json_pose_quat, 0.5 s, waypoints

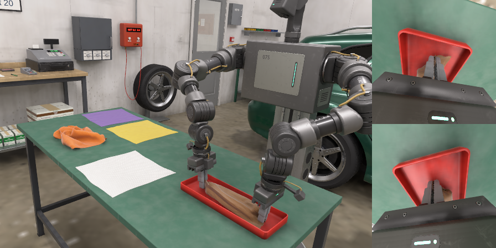R 536 -24 826, -3 12 -99, -100 1 4, 4. L 539 240 826, -4 -12 -99, 100 0 -4, 4. Base. Camera 1288 619 1389, -67 -67 -31, -72 69 5
{"right": {"position": [0.536, -0.024, 0.826], "rotation": [0.029, -0.701, 0.710, 0.054], "gripper": 0.004}, "left": {"position": [0.539, 0.240, 0.826], "rotation": [0.028, 0.706, 0.706, -0.055], "gripper": 0.004}, "base": [0.000, 0.000, 0.000]}

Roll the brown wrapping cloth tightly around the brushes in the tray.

{"right": {"position": [0.548, -0.024, 0.821], "rotation": [0.026, -0.701, 0.711, 0.049], "gripper": 0.005}, "left": {"position": [0.550, 0.239, 0.821], "rotation": [0.024, 0.706, 0.706, -0.050], "gripper": 0.000}, "base": [0.000, 0.000, -0.001]}
